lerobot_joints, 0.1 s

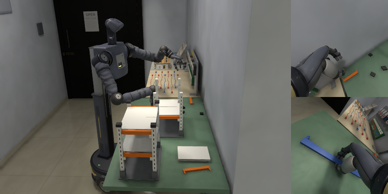R joints 37 22 -62 94 73 -71 -56, 392 15 18, 0 1 -100, -34 94 1, 15, tips 15 30 124, 23 60 125, 7 60 125, -9 41 58, -21 40 52. L joints 51 52 -40 124 35 -84 63, 568 230 314, 31 -12 -94, -94 -19 -29, 40, tips 15 -20 124, 23 -74 125, 6 -74 125, -10 -40 66, -22 -39 60. Torso joints 770. Base. Camera 1240 -1860 903, -41 84 -36, 90 42 -4
{"right_j1.pos": 36.9, "right_j2.pos": 22.5, "right_j3.pos": -62.1, "right_j4.pos": 94.4, "right_j5.pos": 72.8, "right_j6.pos": -71.4, "right_j7.pos": -56.3, "right_grip.pos": 16, "right_thumb_x.pos": 15.1, "right_thumb_y.pos": 30.2, "right_thumb_z.pos": 124.2, "right_index_x.pos": 23.1, "right_index_y.pos": 60.2, "right_index_z.pos": 125.2, "right_middle_x.pos": 6.6, "right_middle_y.pos": 60.3, "right_middle_z.pos": 124.9, "right_ring_x.pos": -9.5, "right_ring_y.pos": 40.9, "right_ring_z.pos": 57.7, "right_little_x.pos": -21.4, "right_little_y.pos": 40.4, "right_little_z.pos": 52.4, "left_j1.pos": 51.2, "left_j2.pos": 52.0, "left_j3.pos": -39.5, "left_j4.pos": 123.7, "left_j5.pos": 34.5, "left_j6.pos": -84.1, "left_j7.pos": 63.2, "left_grip.pos": 41, "left_thumb_x.pos": 15.1, "left_thumb_y.pos": -19.5, "left_thumb_z.pos": 124.4, "left_index_x.pos": 23.5, "left_index_y.pos": -73.9, "left_index_z.pos": 125.2, "left_middle_x.pos": 6.2, "left_middle_y.pos": -74.2, "left_middle_z.pos": 125.1, "left_ring_x.pos": -9.9, "left_ring_y.pos": -40.4, "left_ring_z.pos": 66.1, "left_little_x.pos": -21.6, "left_little_y.pos": -39.4, "left_little_z.pos": 59.9, "t1.pos": 769.6, "forward.pos": 0.0, "left.pos": 0.0, "turn_left.pos": 0.0}

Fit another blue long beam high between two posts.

{"right_j1.pos": 37.8, "right_j2.pos": 22.6, "right_j3.pos": -61.7, "right_j4.pos": 96.7, "right_j5.pos": 73.0, "right_j6.pos": -72.8, "right_j7.pos": -53.9, "right_grip.pos": 1, "right_thumb_x.pos": 17.1, "right_thumb_y.pos": 47.9, "right_thumb_z.pos": 118.7, "right_index_x.pos": 21.9, "right_index_y.pos": 52.0, "right_index_z.pos": 122.3, "right_middle_x.pos": 5.8, "right_middle_y.pos": 54.0, "right_middle_z.pos": 121.9, "right_ring_x.pos": -10.5, "right_ring_y.pos": 41.9, "right_ring_z.pos": 56.7, "right_little_x.pos": -21.1, "right_little_y.pos": 40.5, "right_little_z.pos": 52.1, "left_j1.pos": 51.2, "left_j2.pos": 52.0, "left_j3.pos": -39.5, "left_j4.pos": 123.8, "left_j5.pos": 34.5, "left_j6.pos": -84.1, "left_j7.pos": 63.2, "left_grip.pos": 41, "left_thumb_x.pos": 14.9, "left_thumb_y.pos": -19.4, "left_thumb_z.pos": 124.4, "left_index_x.pos": 23.5, "left_index_y.pos": -73.1, "left_index_z.pos": 125.9, "left_middle_x.pos": 6.2, "left_middle_y.pos": -74.4, "left_middle_z.pos": 125.2, "left_ring_x.pos": -9.9, "left_ring_y.pos": -40.5, "left_ring_z.pos": 66.2, "left_little_x.pos": -21.4, "left_little_y.pos": -39.4, "left_little_z.pos": 60.0, "t1.pos": 769.8, "forward.pos": 0.0, "left.pos": 0.0, "turn_left.pos": 0.0}
